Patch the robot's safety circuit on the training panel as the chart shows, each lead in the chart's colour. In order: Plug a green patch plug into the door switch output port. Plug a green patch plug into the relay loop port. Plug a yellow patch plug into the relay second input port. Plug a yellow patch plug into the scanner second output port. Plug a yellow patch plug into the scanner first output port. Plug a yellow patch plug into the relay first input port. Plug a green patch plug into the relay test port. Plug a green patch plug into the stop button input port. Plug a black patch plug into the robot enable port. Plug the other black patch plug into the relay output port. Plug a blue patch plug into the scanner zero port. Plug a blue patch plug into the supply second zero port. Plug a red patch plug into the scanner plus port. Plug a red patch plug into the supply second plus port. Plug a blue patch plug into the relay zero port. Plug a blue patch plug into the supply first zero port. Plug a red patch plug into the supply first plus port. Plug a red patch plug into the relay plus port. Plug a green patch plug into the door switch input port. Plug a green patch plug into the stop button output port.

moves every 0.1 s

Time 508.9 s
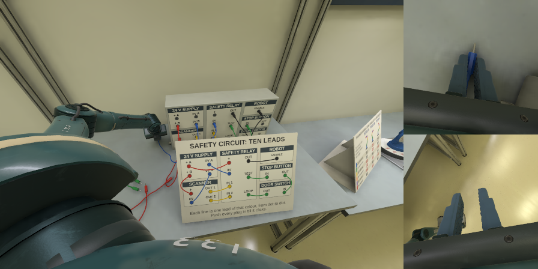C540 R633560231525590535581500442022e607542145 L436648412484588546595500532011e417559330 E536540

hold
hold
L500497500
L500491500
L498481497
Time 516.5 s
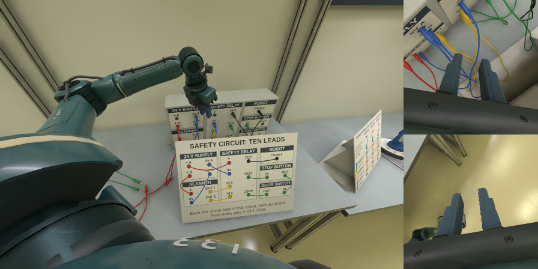C540 R633560231525590535581500442022e607542145 L506582373522595520569499428025e425546336 E536540

L501498490494523507500
L501498493497517505500
L501499496498510503500
hold
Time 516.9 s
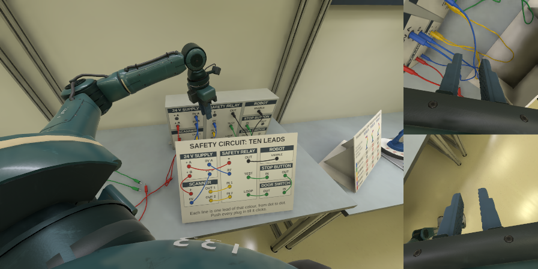C540 R633560231525590535581500442022e607542145 L506581370519598511552499415025e428546337 E536540

L500500500500500500500
hold
B500500501
B502497511
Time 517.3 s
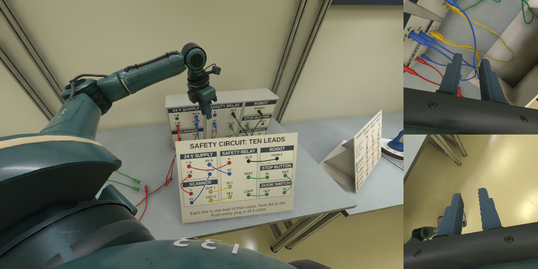C540 R633560231525590535581500442022e606542145 L506581370519597511552499415025e428546338 E536540

B506492529
B509488546
B511486554
B511486553
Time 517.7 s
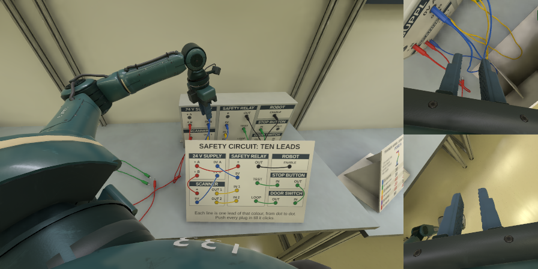C540 R633560231525590535581500442022e604542143 L506581370519597511552499415025e429546339 E536540

L499500500 B509488542
B505494523
B502497512
B502495519
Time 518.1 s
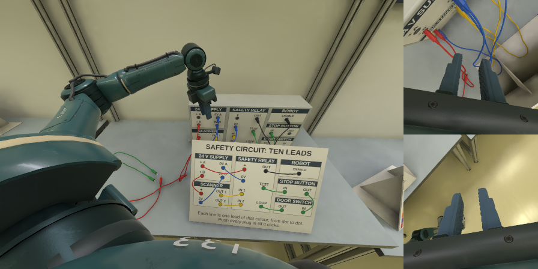C540 R633560231525590535581500442022e606542144 L506581370520597511552499415025e428546338 E536540

B505489537
B507485551
B508484555
B507486548
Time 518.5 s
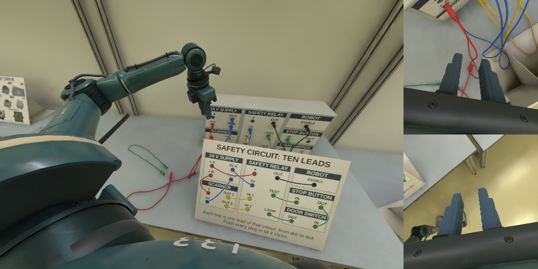C540 R633560231525590535581500442022e604542143 L506581370519597511552499415025e429546339 E536540

B505490533
B502495515
B501496514
B502491528
